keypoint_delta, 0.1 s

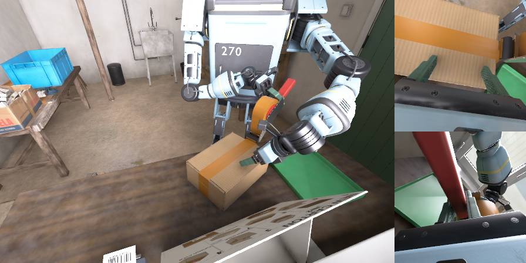R 332 350 677, 42 17 -89, -40 -85 -35, 22. L 188 466 478, -41 78 47, 75 0 66, 93. Base. Camera 586, -1 59 81, 100 2 0

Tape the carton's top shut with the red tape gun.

R506510505491479492509514508 L500510501505501501498502495 B500500500
